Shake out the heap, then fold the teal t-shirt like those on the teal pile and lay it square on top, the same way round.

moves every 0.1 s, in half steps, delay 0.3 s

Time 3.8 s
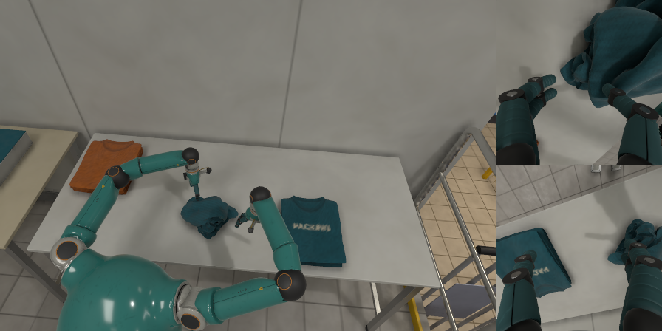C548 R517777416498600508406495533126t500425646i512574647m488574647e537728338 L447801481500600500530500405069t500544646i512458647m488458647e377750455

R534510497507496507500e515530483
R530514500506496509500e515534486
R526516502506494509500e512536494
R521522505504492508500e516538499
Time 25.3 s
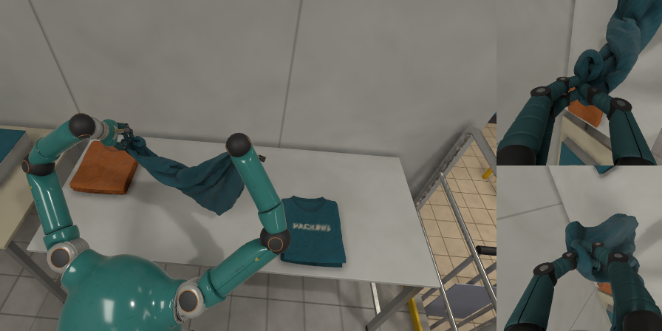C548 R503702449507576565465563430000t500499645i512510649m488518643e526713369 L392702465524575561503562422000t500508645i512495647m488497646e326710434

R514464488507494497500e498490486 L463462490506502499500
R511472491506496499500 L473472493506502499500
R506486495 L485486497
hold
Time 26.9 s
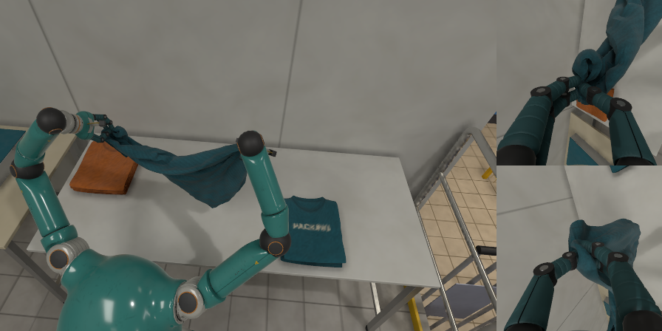C548 R507691445503571571471568433000t500499645i512510649m488518643e525711366 L381691462527571566503567426000t500508645i512495647m488497646e320708430

hold
hold
hold
hold
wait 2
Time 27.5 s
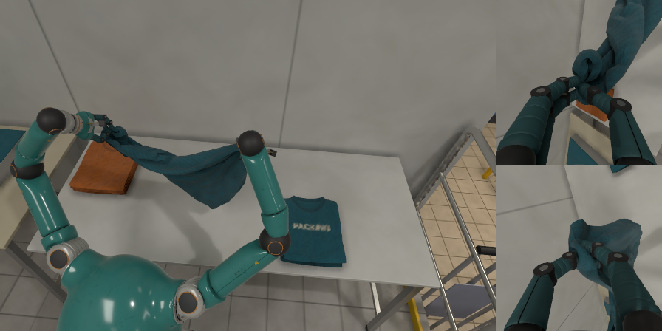C548 R507691445503571571471568433000t500499645i512510649m488518643e525711366 L381691462527571566503567426000t500508645i512495647m488497646e320708430

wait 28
R493482500506500502500 L507504500500500497500
R484462501513500507500 L516510499499502494500
R474444501517500510500 L521514498500502493500
R469430502523498512500e485488511 L526518499501502491500
R466424503526498512500 L528520498499502492500
R468428504525500513500 L530520500499504492500e496508502
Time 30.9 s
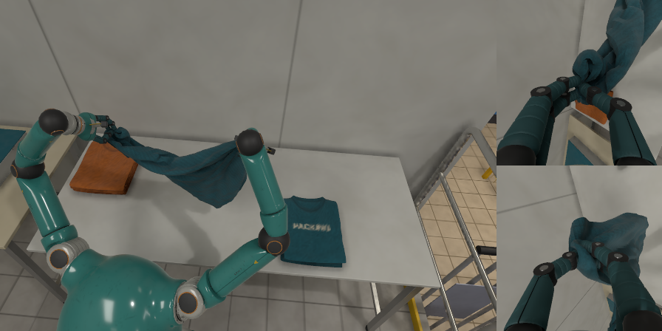C548 R504684446500565576467572438000t500499645i512510649m488518643e523709367 L385693462530570565505567426000t500508645i512495647m488497646e320709431

R466426503525500513500e478486514 L530520500500504490500
R466424500527500514500e477486518 L528520498500502490500
R464424501528500513500e478488521 L528520498499504492500
R466426503526500512500e476486520 L530522500499504492500
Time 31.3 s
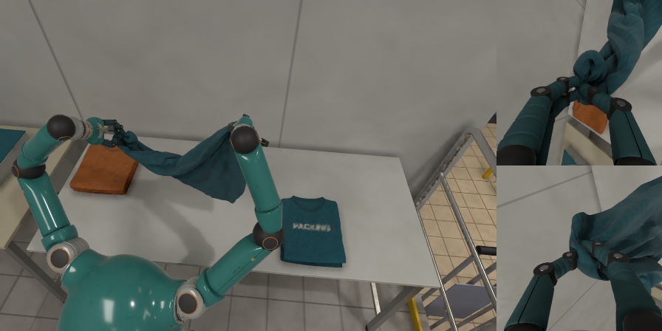C548 R497667446494549587461579452000t500499645i512510649m488518643e518706370 L391698462535568565508567426000t500508645i512495647m488497646e319711432

R466426505525500513500e470484520 L530520500500502490500
R466426503525500513500e470484518 L529520501500502490500
R466426503525500513500e468484514 L529520501500504490500
R464424501528500513500e467484515 L528520498499504492500
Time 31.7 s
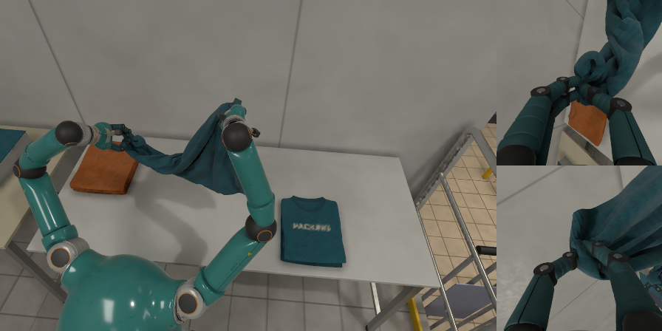C548 R489650447490531594453582468000t500499645i512510649m488518643e512702374 L398702461541565564511566425000t500508645i512495647m488497646e319713434

R466426503528500513500e468486514 L528520498499502492500
R466426503527500514500 L530520500500502490500
R466426503525500513500 L530522500500504490500
R464426501526498512500 L528520498500504490500
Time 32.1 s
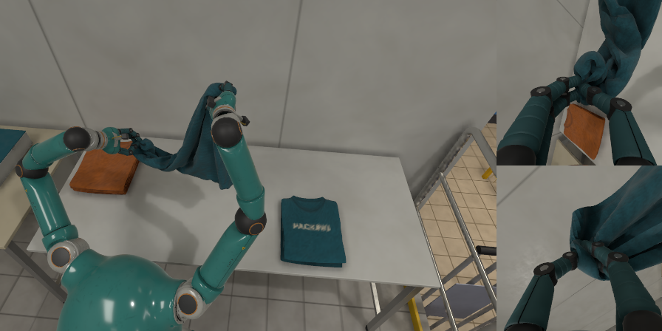C548 R483636448488514598445582481000t500500645i512510649m488518643e507699377 L404706461546563562513565425000t500508645i512495647m488497646e319715435

R463426503528500513500m500493498 L527520500499502492500
R466428503527500514500 L528520498499504492500
R472438502522500511500 L526518499500504493500
R480454500517500507500e463490510 L517512500501502496500
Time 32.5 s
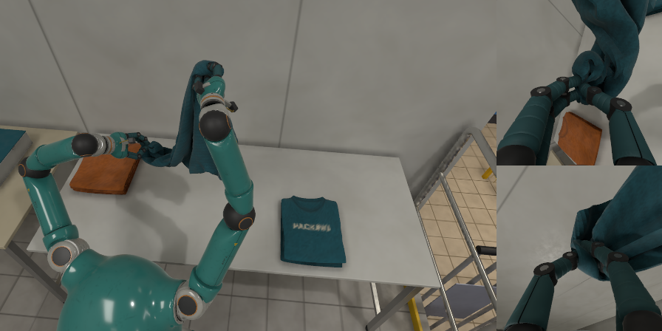C548 R475619449486494599438578496000t500500645i512510649m488518643e498695378 L410710461552559561516564425000t500508645i512495647m488497646e320717437

R489476502509500504500e476498512 L510506500500500497500
R498494503
hold
hold
